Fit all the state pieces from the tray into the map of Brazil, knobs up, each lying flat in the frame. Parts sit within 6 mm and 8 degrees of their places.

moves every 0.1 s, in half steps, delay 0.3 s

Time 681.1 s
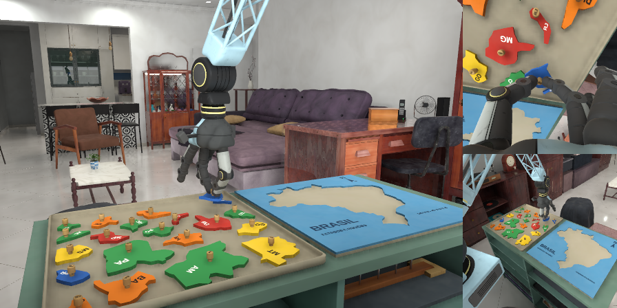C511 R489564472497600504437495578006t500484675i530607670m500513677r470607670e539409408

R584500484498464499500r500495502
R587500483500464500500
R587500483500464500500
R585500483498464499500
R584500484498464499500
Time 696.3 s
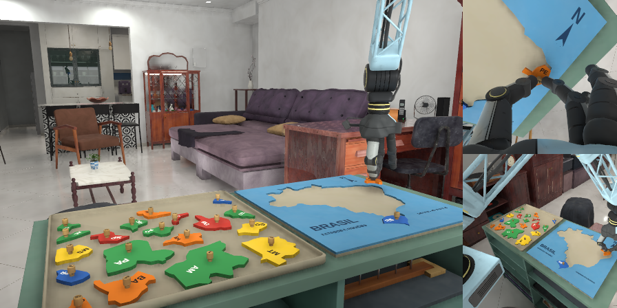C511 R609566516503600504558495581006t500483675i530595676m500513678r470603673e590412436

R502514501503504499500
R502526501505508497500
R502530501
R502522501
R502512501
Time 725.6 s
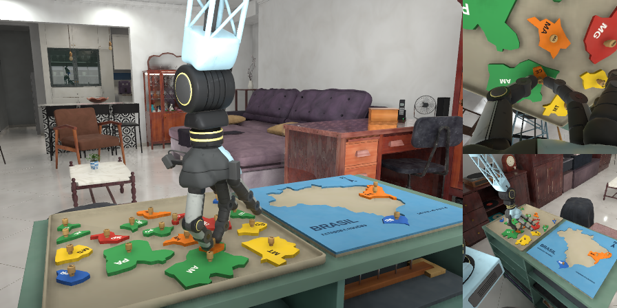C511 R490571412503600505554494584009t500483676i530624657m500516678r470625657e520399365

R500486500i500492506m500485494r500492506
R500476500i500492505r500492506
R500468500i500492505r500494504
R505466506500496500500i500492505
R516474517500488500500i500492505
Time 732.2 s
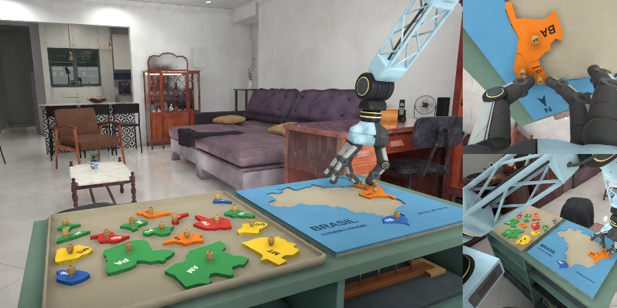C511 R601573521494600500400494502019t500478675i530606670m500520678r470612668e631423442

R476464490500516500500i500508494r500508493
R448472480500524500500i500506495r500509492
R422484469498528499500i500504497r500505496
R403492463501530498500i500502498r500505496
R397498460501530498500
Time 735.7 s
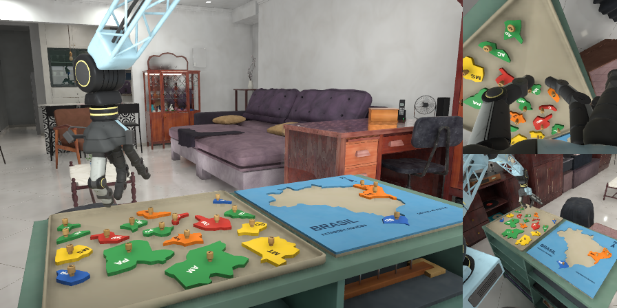C511 R427564454502600505522495597020t500477676i530624657m500520678r470622659e507434390

R444514478501522503500
R464510487501516503500
R485504495
hold
R500500500500500500500
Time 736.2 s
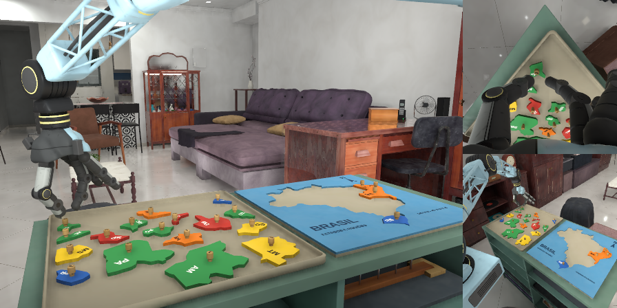C511 R406567445503600505546494589020t500477676i530624657m500520678r470622659e496458384

R500500500
hold
R500502500
R500514500
R500526500
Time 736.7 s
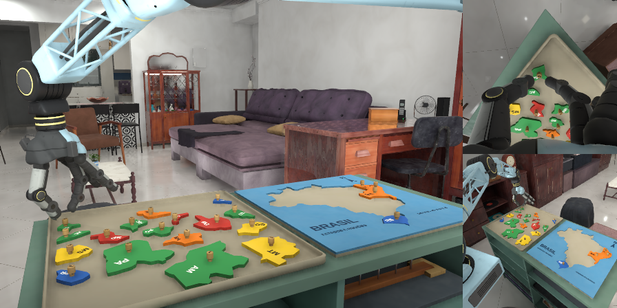C511 R405568445503600505547494588020t500477676i530624657m500520678r470622659e496459384

R499526502
R499518502
R500510500
hold
hold
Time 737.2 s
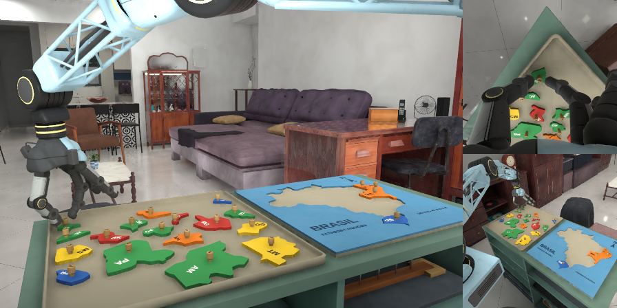C511 R405572446503600505547494588020t500477676i530624657m500520678r470622659e496463385

hold
Rt500501500m500499500r500502498
Rt500504500m500496500
hold
Rt500504500m500496500
Rt500504500m500496500
Rt500504500m500496500
Rt500501500m500499500
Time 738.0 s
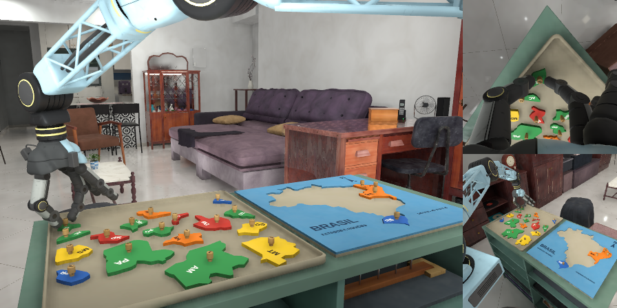C511 R405573445503600505547494588015t500480675i530624657m500518678r470621660e495463385

Rt500504498i500497503m500493497r500501499
Rt500508496i500493506m500487494r500497502
Rt500510496i500493506m500484493r500494505
R500496500i500492506r500493506
R500482500i500492506r500495504
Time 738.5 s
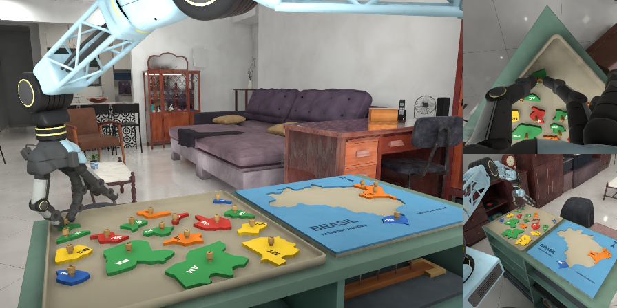C511 R405573445503600505547494588009t500483676i530624657m500515678r470621660e495463385

R502468501500498500500i500492506r500495503
R508458502500492500500i500492505r500496503
R518456508500484500500i500492505
R538466518500474500500i500492505
R558478529500466500500i500492505r500501499
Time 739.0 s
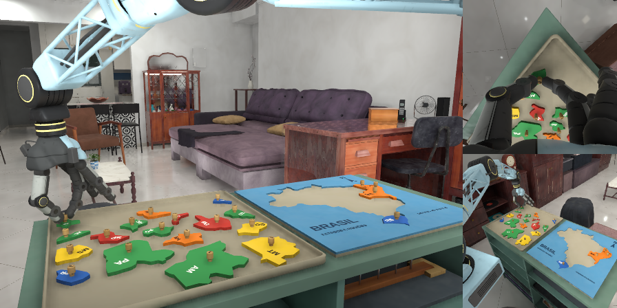C511 R405570446503600505546494589006t500484675i530612667m500513677r470611668e496460385

R571490535498462499500
R577496536498460499500
R579498537500462500500
R579498535500462500500
R580498538501462498500
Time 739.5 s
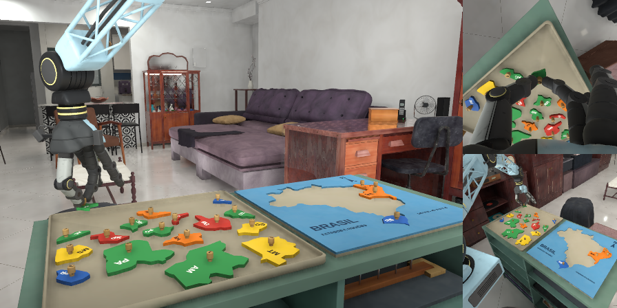C511 R419562452501600505519495598006t500484675i530600675m500513677r470605672e504440389

R580500540501462498500
R579500537500462500500
R579498537500462500500
R579498537500462500500
R579500537498464499500
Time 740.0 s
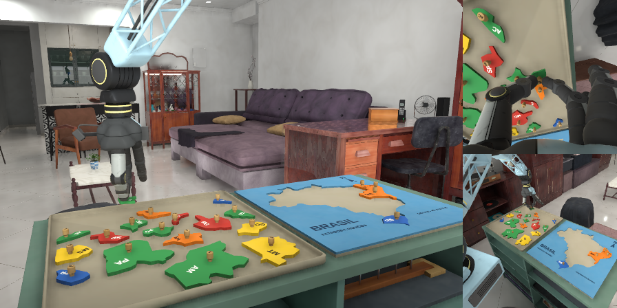C511 R438562461499600506486494599006t500484675i530599675m500513677r470603673e513429396

R579500537499464497500
R578500539501462498500
R579498537500462500500
R579498537498462499500
R580500540498464499500
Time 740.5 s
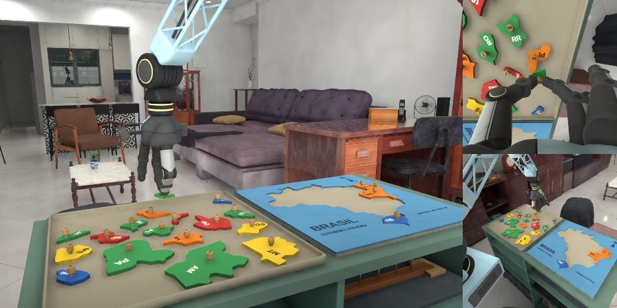C511 R459562471497600505452494588006t500484675i530599675m500513677r470603673e527420407

R571500535500466500500
R542500519500480500500
hold
R499500497
hold
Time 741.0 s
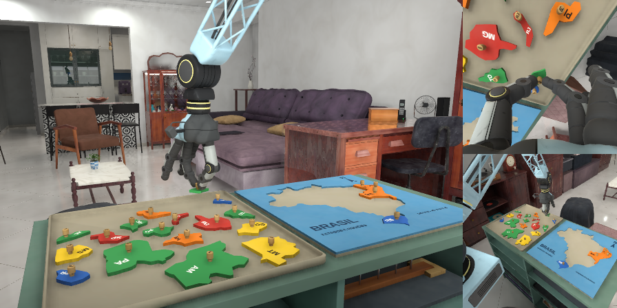C511 R479562481496600504425494566006t500484675i530599675m500513677r470603673e543415417

R509500505500496500500
R534500517500482500500
R564500530500468500500
R582498540500464500500
R580500540500462500500
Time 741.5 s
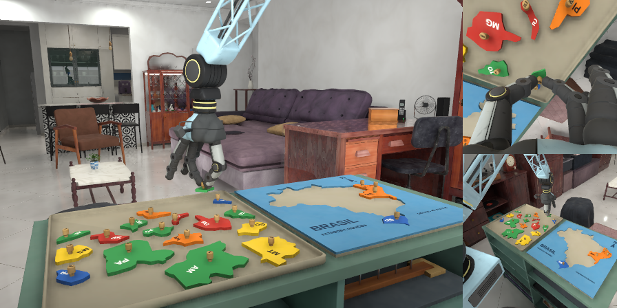C511 R482562482496600504423494563006t500484675i530599675m500513677r470603673e545415418

R579500537500462500500
R579498537498462499500
R580498538498462499500e577504536
R578502539500462500500
R579502537500462500500
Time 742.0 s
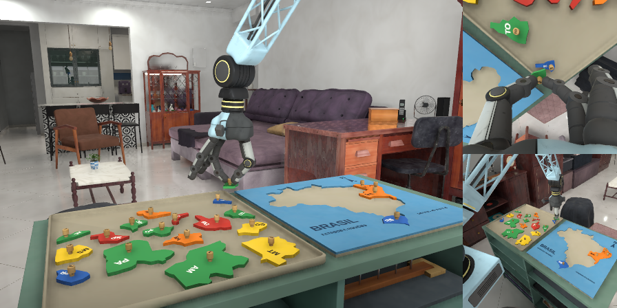C511 R501562491495600502406494534006t500484675i530599675m500513677r470603673e561413427

R579498537500464500500
R579498537500464500500
R578500539500462500500
R579502537498462499500
R579500537498462499500
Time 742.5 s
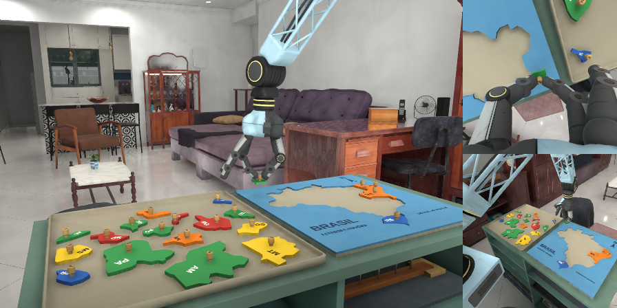C511 R522562501495600500400495499006t500484675i530599675m500513677r470603673e580414435

R579500537500462500500
R578500539500462500500
R577504536500462500500
R575510536500464500500
R569512534500464500500
